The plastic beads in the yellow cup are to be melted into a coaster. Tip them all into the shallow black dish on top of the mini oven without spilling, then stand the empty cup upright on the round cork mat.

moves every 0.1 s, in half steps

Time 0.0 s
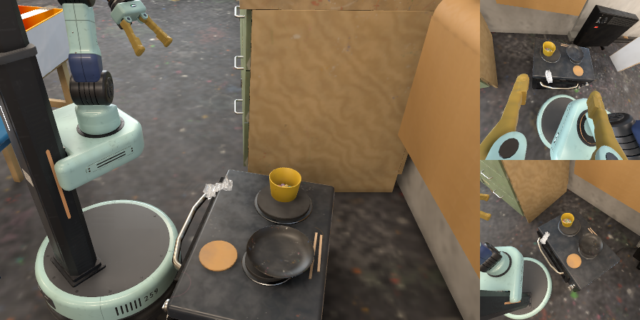C536 R449602510561567457453487413100e415559485

hold
R514512503
R532530507
R553548507503502501500
R571560507
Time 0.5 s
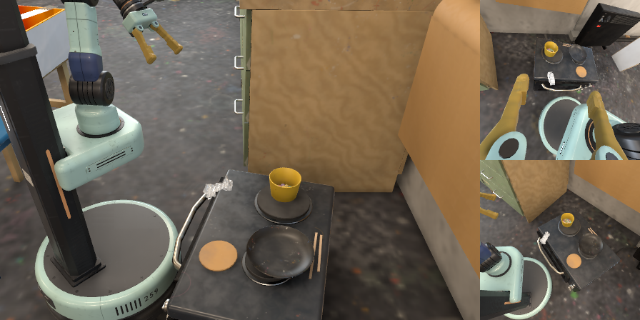C536 R458610511560567457452487413100e416560487

R578568505504500499500
R580570501504500499500
R581568495504500499500
R583566490504500499500
R582566482504500499500
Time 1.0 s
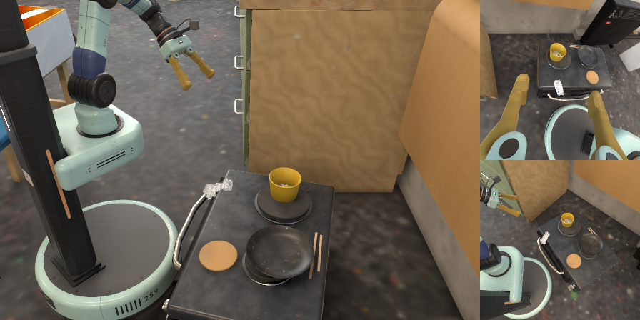C536 R479628510559569457450489414100e423563495

R581566476506500498500
R578568473506500498500
R578566469504500499500
R577566464504500499500
R574564459506500498500
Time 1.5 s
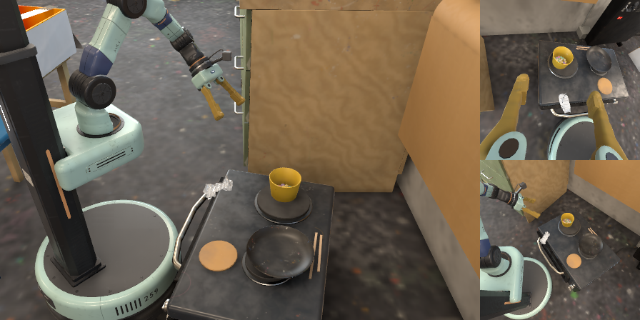C536 R500646502558570459449492414100e437569500

R572564456506500498500
R570564454504500499500
R570564450504502499500
R566566448506502498500
R563566447506502498500
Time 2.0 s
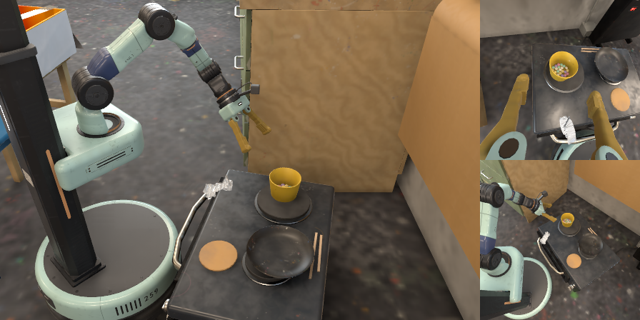C536 R518664489557572461447496415100e454581497

R562564448507502500500
R550554456507502500500
R536542468
R522524483503500498500
R510510493
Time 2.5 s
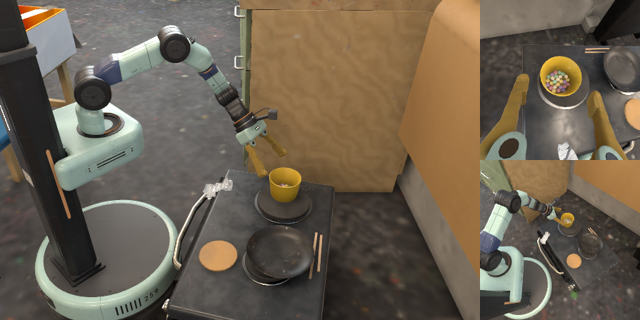C536 R528675480557574464446500416100e463592492

hold
hold
R512514492
R523530484
R531542479
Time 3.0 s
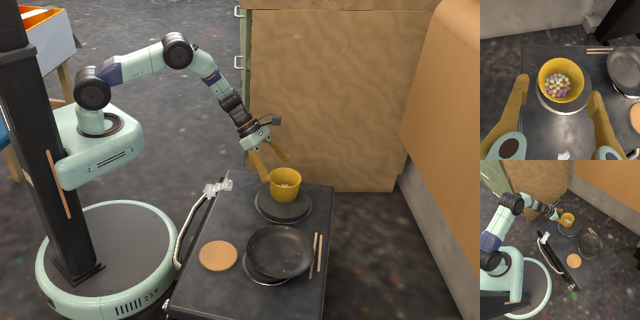C536 R532679478557574464446500416100e465596491

R534544479
R528538481
R520526486500500500491
R513512494
R506504498
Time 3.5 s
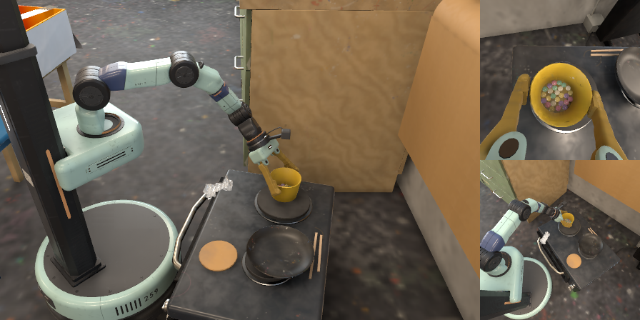C536 R537686474557574463446500416094e468607488

R502502499
hold
hold
R500502500500500500497
hold
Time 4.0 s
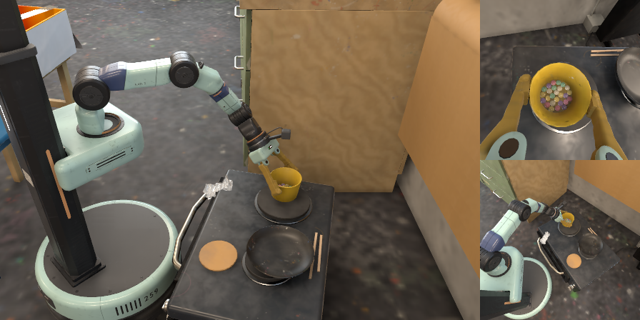C536 R537686474557574464446500416093e468607488

hold
R501478497502502499500
R502454492504506495500
R503452483509516489500
R503466476515524483500
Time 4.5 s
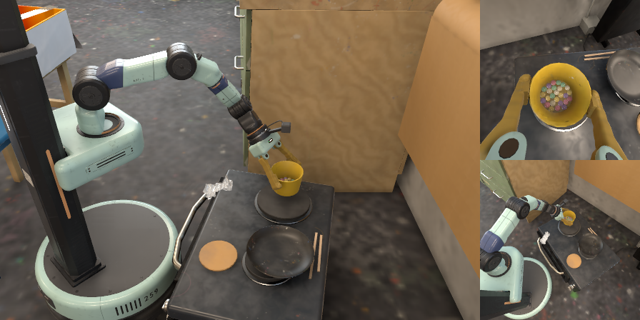C536 R538679472558572463440507420093e467601487

R504478471517528479500
R505482468517528479500
R505488461517528479500
R506490455519528478500
R507492449519528478500
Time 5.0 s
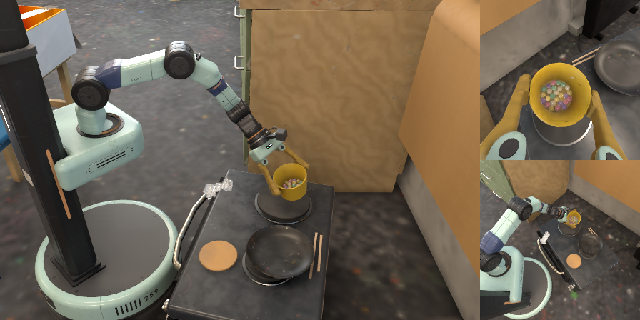C536 R539675462562567459426533441094e467598483

R509494446519528478500
R507496439519526478500
R506496435517526476500
R507498432519526475500
R509500431520524476500
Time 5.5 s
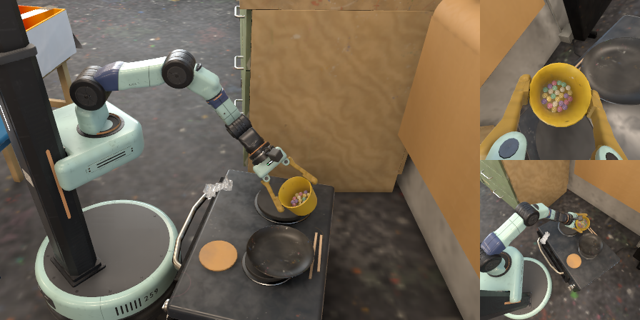C536 R542674445566561456425557467094e468600474

R509500428520524476500
R509500428519524475500
R509502431520524476500
R508502434520524476500
R508502444519520478500
